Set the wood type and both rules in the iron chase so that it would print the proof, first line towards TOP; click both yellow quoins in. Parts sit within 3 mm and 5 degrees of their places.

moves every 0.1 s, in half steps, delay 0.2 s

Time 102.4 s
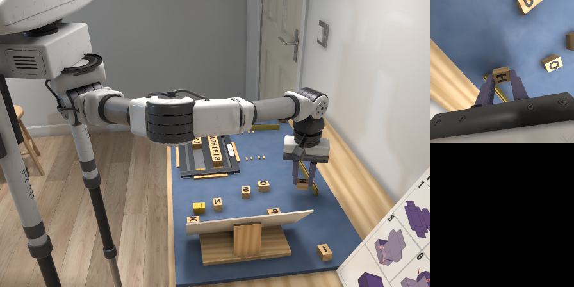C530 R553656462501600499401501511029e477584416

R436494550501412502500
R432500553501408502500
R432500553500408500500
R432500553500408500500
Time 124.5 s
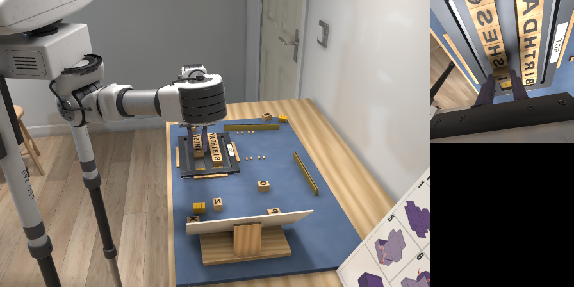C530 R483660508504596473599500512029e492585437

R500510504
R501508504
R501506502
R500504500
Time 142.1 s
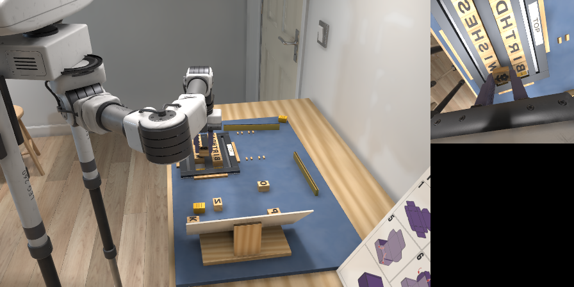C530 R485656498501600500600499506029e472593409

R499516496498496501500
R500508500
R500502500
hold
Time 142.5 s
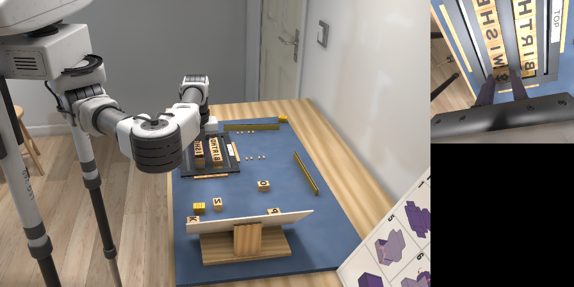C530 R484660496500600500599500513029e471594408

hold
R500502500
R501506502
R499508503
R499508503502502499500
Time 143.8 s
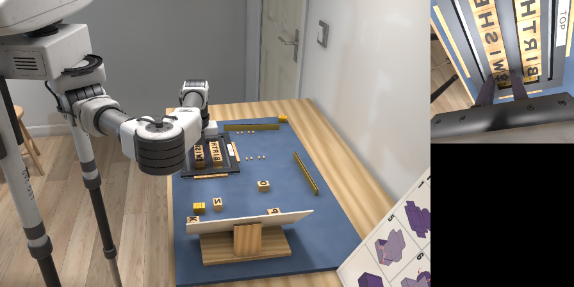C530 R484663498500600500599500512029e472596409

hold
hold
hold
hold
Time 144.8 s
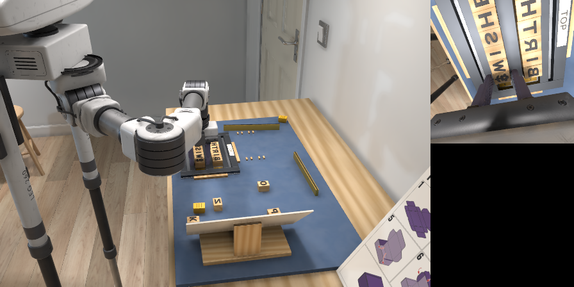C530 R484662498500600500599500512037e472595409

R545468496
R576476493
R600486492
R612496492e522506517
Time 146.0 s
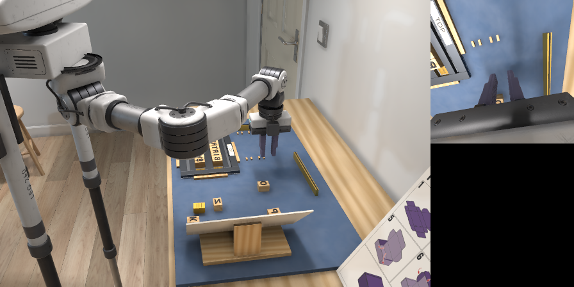C530 R541654492500600500599500513021e486594424

R571514495
R542516497
R518514497
R504512500
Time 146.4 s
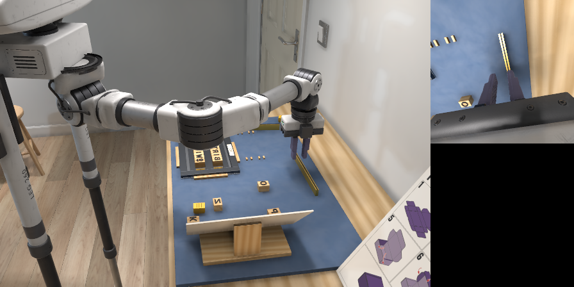C530 R560657491500600500599500513021e492596433

hold
hold
hold
R500512500500498500500
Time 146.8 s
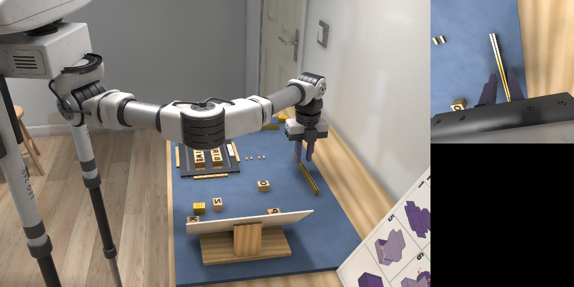C530 R561658491501600499599500513021e492597433

R500526500
R500528500
R501522502
R501514502
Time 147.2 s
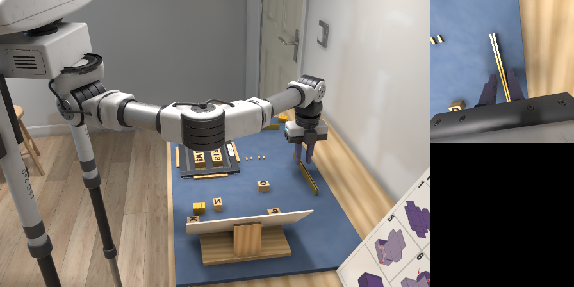C530 R561662490501600499599500514021e492599433

R500508500
R499504498
hold
hold
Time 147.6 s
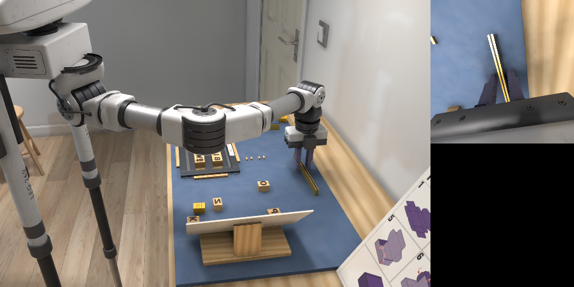C530 R561665491501600500599499514021e492600433

R500500500500500500479
hold
hold
hold
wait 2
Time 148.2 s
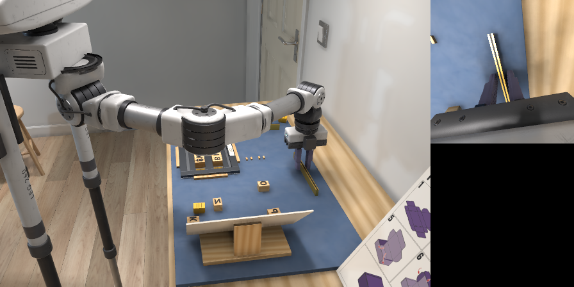C530 R561665491501600500599500514008e492600433

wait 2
R500488500
R500476500
R495460504
R483450511
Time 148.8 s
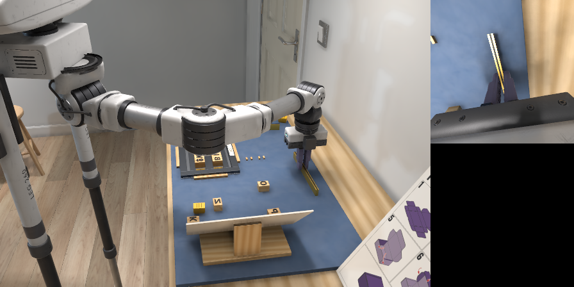C530 R561663491501600500599500514007e492599433

R458454524
R431466539
R410482551500502500500
R401492555e489502483
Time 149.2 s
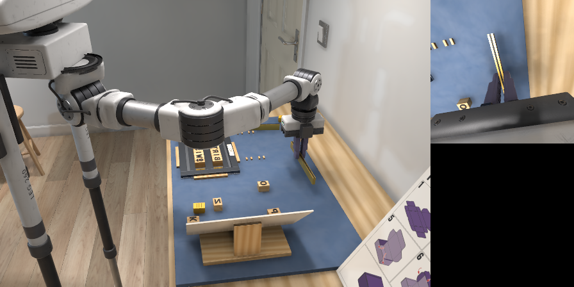C530 R554655494501600500599499514007e490594430

R396498559e495502491
R394500559
R394498559
R396500559
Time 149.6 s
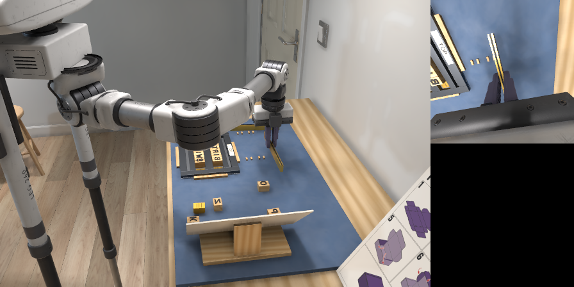C530 R533653507501600500599499513007e489593428

R402504556
R410510551
R437518537
R465522522
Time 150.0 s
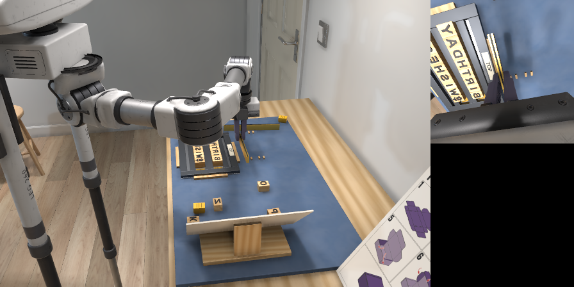C530 R511654519501600500599499513007e491592432

R485520510
R494514502
R500506500500502500500
hold
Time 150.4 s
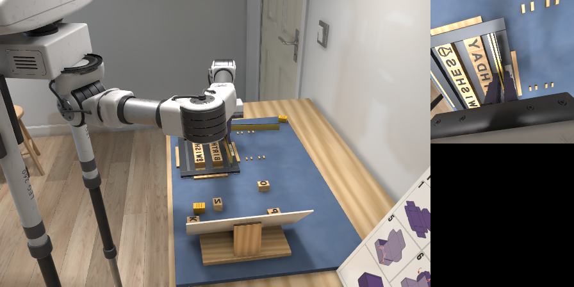C530 R504659523501600500599499513007e492594434

hold
hold
R500500500
R500504500498500501500
R500508500
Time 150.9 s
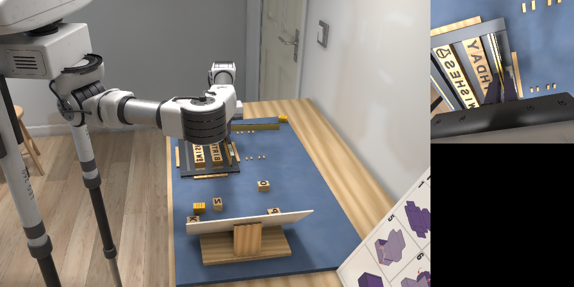C530 R504659523501600500599499512007e492594434

R500508500
R500508500
R500508500
R500506500
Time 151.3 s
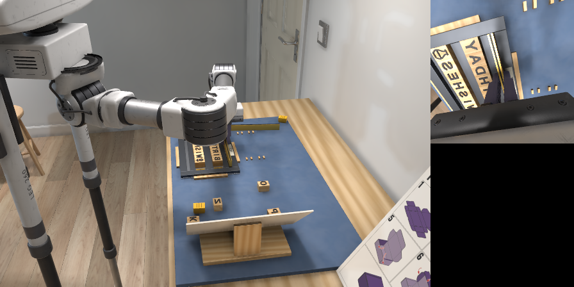C530 R504661523500600500599500512007e492595434

R500506500
R500506500
R500504500
R500504500499500498510
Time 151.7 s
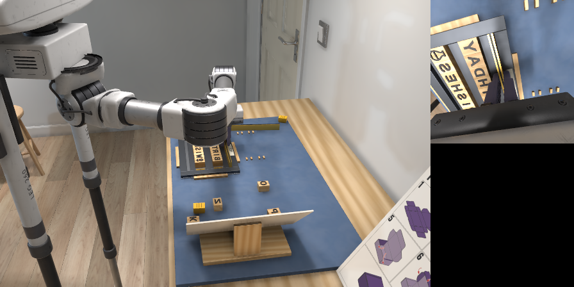C530 R504663523500600500599500512007e493596435

R500502500499500498507
hold
hold
hold
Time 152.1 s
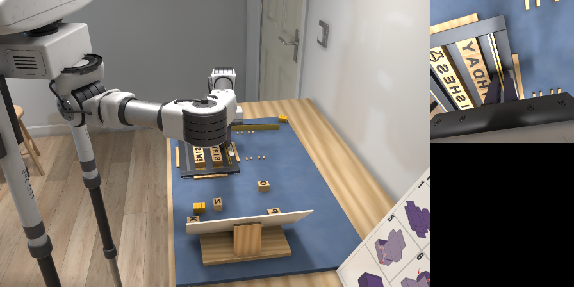C530 R504664523501600500599499512007e493596435

hold
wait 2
R500490500
R500480500500498500500
R501470504500494500500
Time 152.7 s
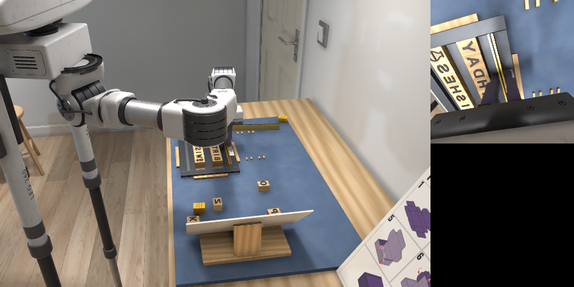C530 R504663523501600500599499512014e493596435

R507464512501486502507
R516468532500462500500
R527478550500438500500e524502551
R536488566500420500500
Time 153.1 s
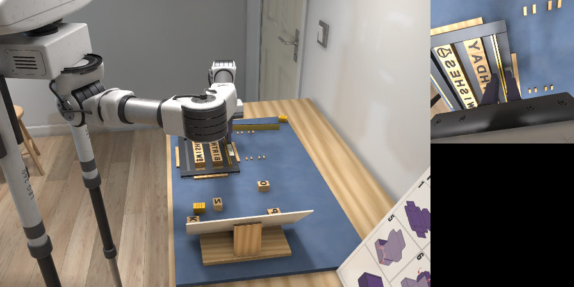C530 R505657525501600500598499521014e494593438

R540496572500410500500
R542500576500406500500
R540502577500406500500
R538504573502410499500
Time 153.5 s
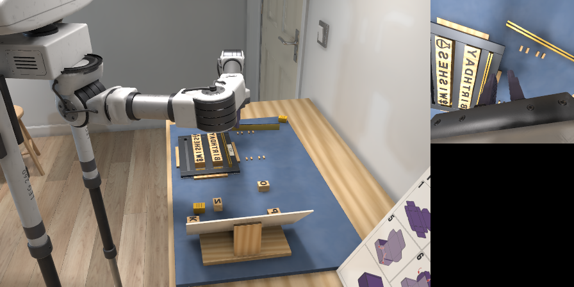C530 R513654540500600500567500574021e500594453

R535508564502418499500
R523514545500442500500
R512516525499466498500
R506514511
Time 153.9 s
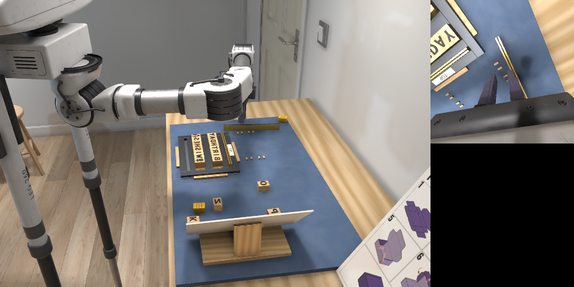C530 R521656555500600500510500599021e503596468

R503510503502496499500
hold
hold
hold
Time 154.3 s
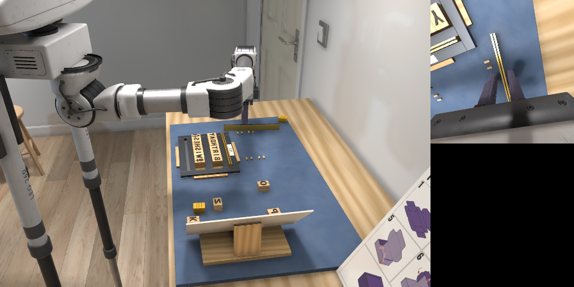C530 R522658557500600500500500600021e503598469

R500510500
R500522500
R500526500
R500522500
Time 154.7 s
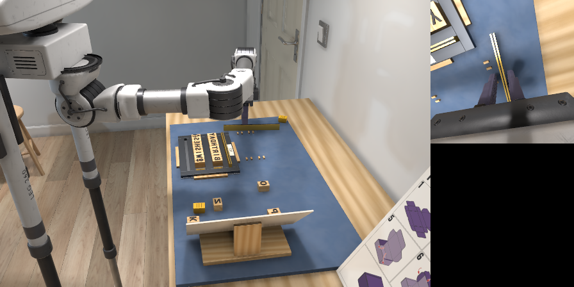C530 R522661557501600500500500600021e503599469

R500516500
R500508500
R500504500
hold
